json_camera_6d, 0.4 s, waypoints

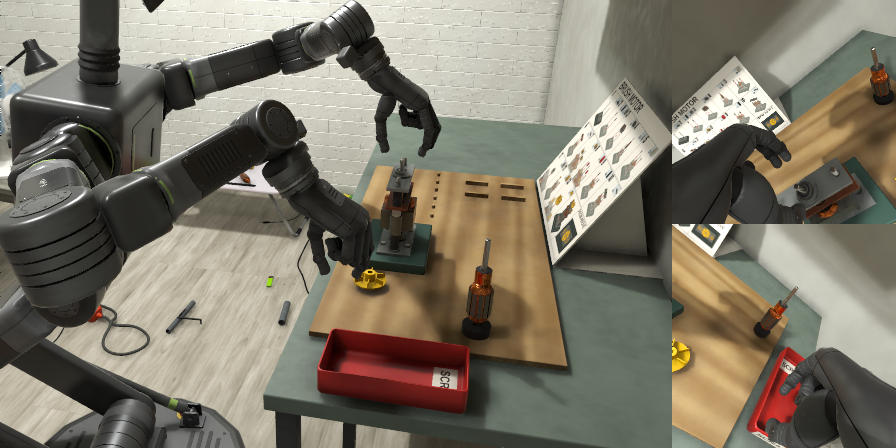R 7 62 929, -2 90 45, 98 11 -17, 17, tips 15 24 124, 15 69 125, 7 43 74, -10 40 66, -21 39 60. L 119 -135 1147, 1 90 44, -98 -8 18, 50, tips 15 -14 124, 24 -79 125, 7 -79 126, -10 -40 66, -21 -39 59. Base. Camera 601, 2 -90 -44
{"right": {"position": [0.007, 0.062, 0.929], "rotation": [0.201, -0.433, 0.879, 0.979, 0.106, -0.172], "gripper": 0.017, "thumb": [0.015, 0.024, 0.124], "index": [0.015, 0.069, 0.125], "middle": [0.007, 0.043, 0.074], "ring": [-0.010, 0.040, 0.066], "little": [-0.021, 0.039, 0.060]}, "left": {"position": [0.119, -0.135, 1.147], "rotation": [-0.199, 0.429, -0.881, -0.980, -0.083, 0.182], "gripper": 0.050, "thumb": [0.015, -0.014, 0.124], "index": [0.024, -0.079, 0.125], "middle": [0.007, -0.079, 0.126], "ring": [-0.010, -0.040, 0.066], "little": [-0.021, -0.039, 0.059]}, "base": [0.000, 0.000, 0.000]}

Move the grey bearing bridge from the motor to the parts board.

{"right": {"position": [0.007, 0.062, 0.929], "rotation": [0.201, -0.432, 0.879, 0.979, 0.107, -0.172], "gripper": 0.017, "thumb": [0.015, 0.024, 0.125], "index": [0.015, 0.069, 0.126], "middle": [0.007, 0.043, 0.074], "ring": [-0.010, 0.041, 0.066], "little": [-0.021, 0.039, 0.060]}, "left": {"position": [0.118, -0.089, 1.172], "rotation": [-0.199, 0.430, -0.880, -0.980, -0.073, 0.186], "gripper": 0.050, "thumb": [0.015, -0.014, 0.124], "index": [0.024, -0.079, 0.125], "middle": [0.007, -0.079, 0.126], "ring": [-0.010, -0.040, 0.066], "little": [-0.021, -0.040, 0.058]}, "base": [0.000, 0.000, 0.000]}
